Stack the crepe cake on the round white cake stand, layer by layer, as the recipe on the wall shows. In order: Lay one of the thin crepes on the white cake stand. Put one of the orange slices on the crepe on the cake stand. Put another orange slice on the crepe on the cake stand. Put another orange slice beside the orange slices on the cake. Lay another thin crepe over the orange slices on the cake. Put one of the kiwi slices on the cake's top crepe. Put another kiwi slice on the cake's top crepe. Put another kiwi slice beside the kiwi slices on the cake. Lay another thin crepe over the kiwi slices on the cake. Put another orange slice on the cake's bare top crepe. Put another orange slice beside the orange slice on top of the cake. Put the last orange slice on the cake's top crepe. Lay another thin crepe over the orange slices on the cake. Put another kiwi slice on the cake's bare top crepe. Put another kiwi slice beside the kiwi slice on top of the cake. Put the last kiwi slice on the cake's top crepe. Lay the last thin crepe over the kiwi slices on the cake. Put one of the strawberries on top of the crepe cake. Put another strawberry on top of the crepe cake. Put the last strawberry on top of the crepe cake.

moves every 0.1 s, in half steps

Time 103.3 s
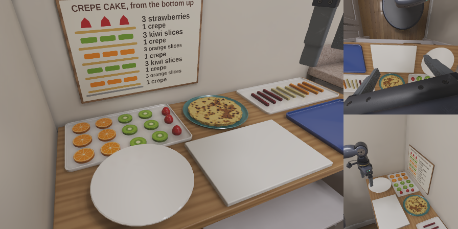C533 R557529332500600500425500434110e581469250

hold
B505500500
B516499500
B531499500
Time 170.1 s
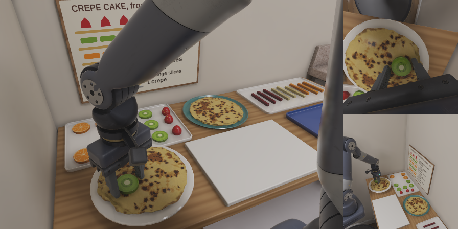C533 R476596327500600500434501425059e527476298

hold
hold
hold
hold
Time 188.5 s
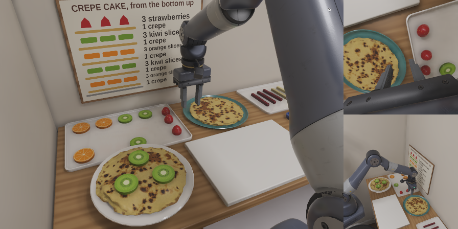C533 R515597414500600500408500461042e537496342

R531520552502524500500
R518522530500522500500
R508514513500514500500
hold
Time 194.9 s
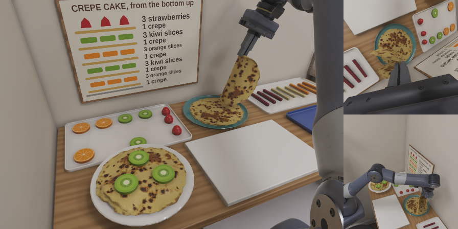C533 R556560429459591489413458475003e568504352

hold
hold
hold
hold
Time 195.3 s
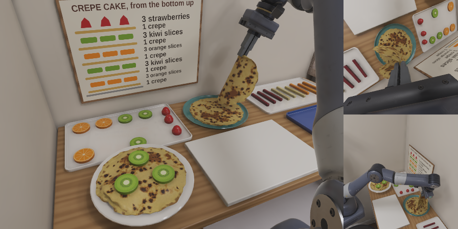C533 R556560429459591489413458475003e568504352

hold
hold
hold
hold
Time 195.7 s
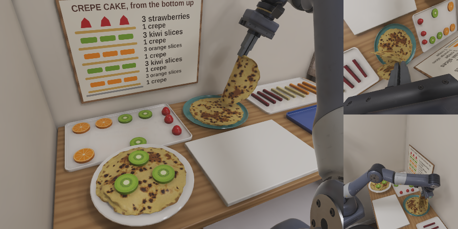C533 R556560429459591489413458475003e568504352

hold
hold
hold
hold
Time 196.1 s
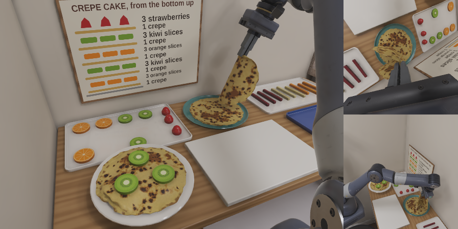C533 R556560429459591489413458475003e568504352

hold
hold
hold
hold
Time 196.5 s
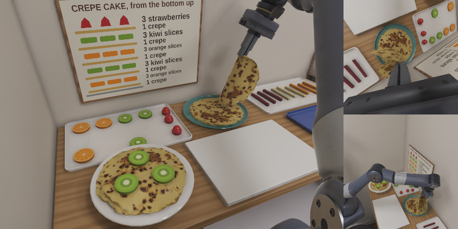C533 R556560429459591489413458475003e568504352

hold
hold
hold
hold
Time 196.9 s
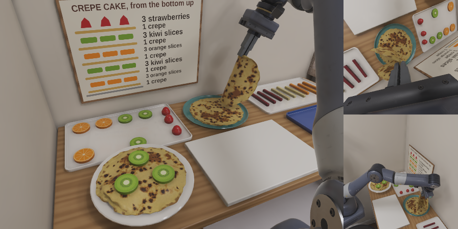C533 R556560429459591489413458475003e568504352

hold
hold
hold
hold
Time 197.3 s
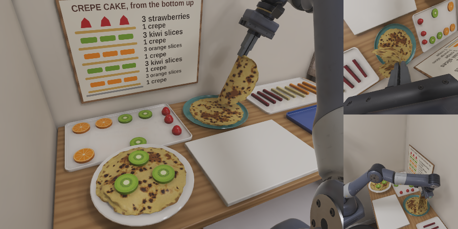C533 R556560429459591489413458475003e568504352

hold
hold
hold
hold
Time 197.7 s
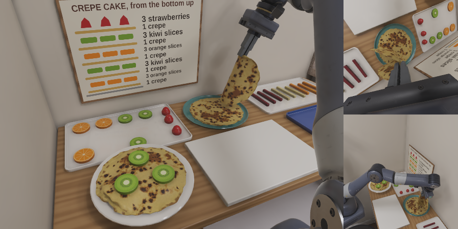C533 R556560429459591489413458475003e568504352

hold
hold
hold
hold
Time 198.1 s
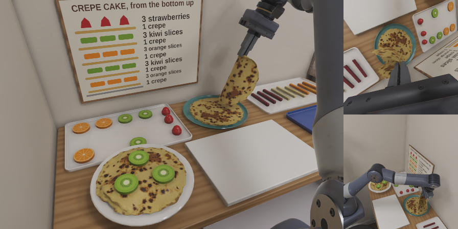C533 R556560429459591489413458475003e568504352

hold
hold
R485494478500492500500
R470492460500484500500
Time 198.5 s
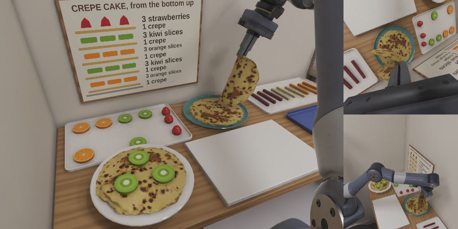C533 R554560427460591487414458472003e567503351

R463488451500480500500
R463490449500480500500
R462488447500478500500
R460488443500476500500
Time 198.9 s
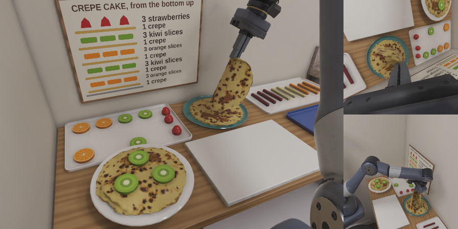C533 R545558416462591481419458458003e562495343

R458488441498476500500
R455488440498476500500
R455488438500476500500
R453488436500474500500
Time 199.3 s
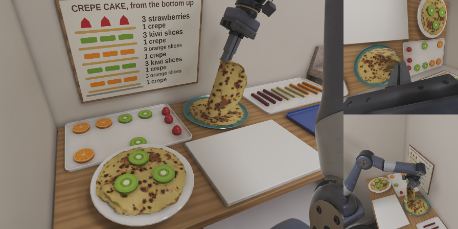C533 R536556402467591474428458444003e557487335

R450486432500472500500
R448488430500472500500
R445494427500474500500
R445504427498480500500
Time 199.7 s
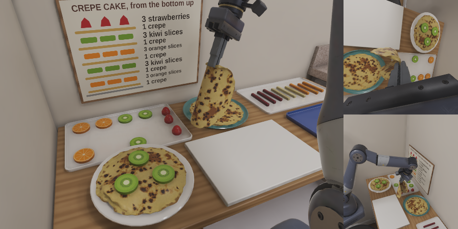C533 R525554389472591469439458432003e552481325

R446512431498490500500
R446520433
R449520436
R451518440
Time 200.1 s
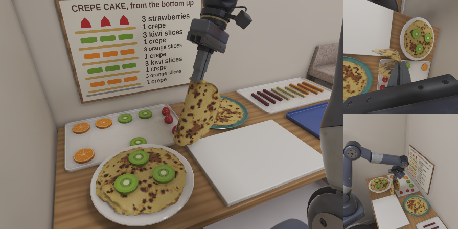C533 R512559372474591467442458430003e548477315

R454512442
R456506444
R458504447
R458504447
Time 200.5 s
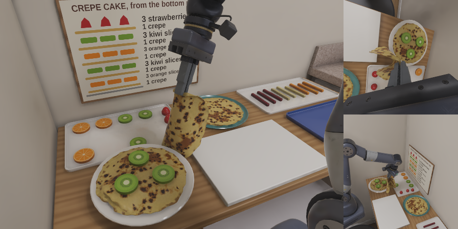C533 R503560360474591467442458430003e547474307

R458506447
R459510449
R459518451498498502500
R461524453497498505500
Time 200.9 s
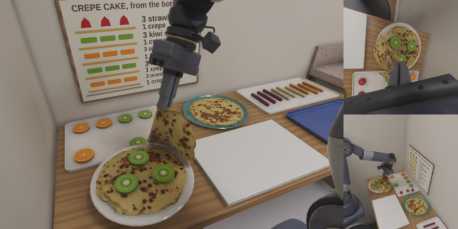C533 R493564348473590466443457430003e545473302

R463532455495500505500
R466536456
R468538460504500497500
R471536464511500492500
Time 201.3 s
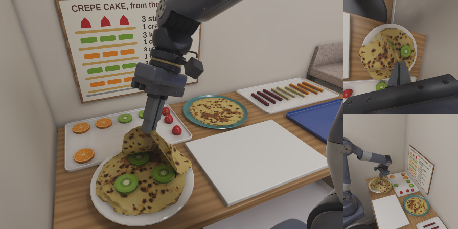C533 R486572339474591467443458430003e543473301

R475532467515500490500
R478532471516500488500
R480530474516500488500
R481528478516500488500
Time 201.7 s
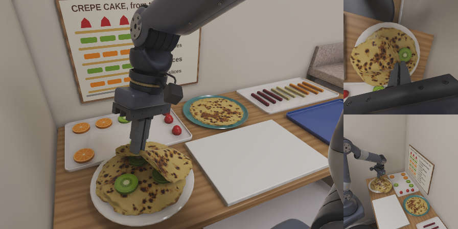C533 R480579333482596478439472426003e540473298

R483526480516500486500
R485526480518500485500
R485524480518500485500
R485524480516500486500
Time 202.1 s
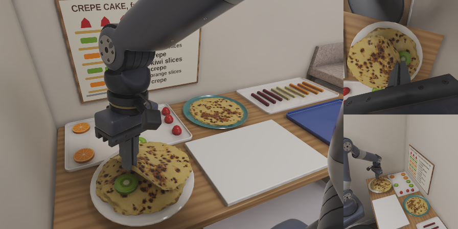C533 R477585328493599492437489423003e536473296

R485522482514500488500
R485520482513500490500
R487518482511500492500
R488518484511500492500
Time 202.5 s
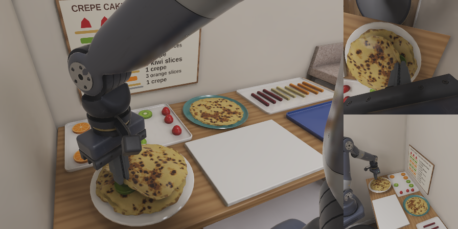C533 R473589325500600500437500423003e530475295

R488514484511500490500
R488512486509500493500
R495508491
R500502498502500500532
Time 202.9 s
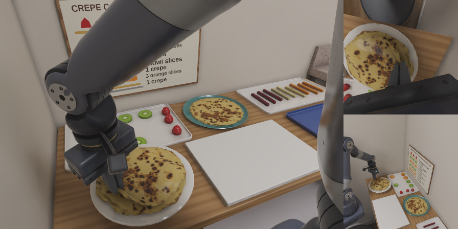C533 R471592321505600507437508423003e526476294

hold
hold
hold
hold
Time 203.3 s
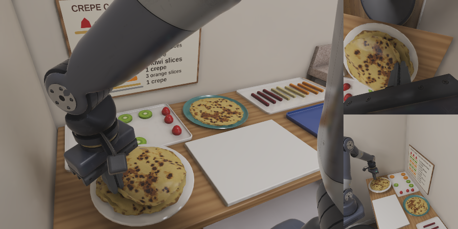C533 R471592322505600507437509423003e526476294

hold
hold
hold
hold
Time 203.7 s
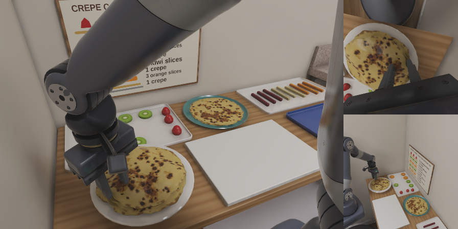C533 R471592322505600507437509423035e526476294

hold
hold
hold
hold
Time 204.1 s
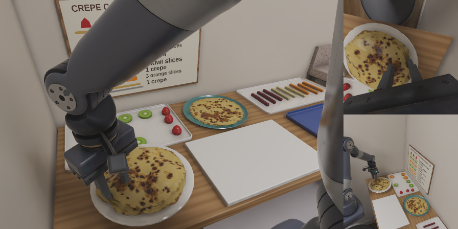C533 R471592322505600507437509423035e526476294

hold
R504500501500500498500
hold
R502500502
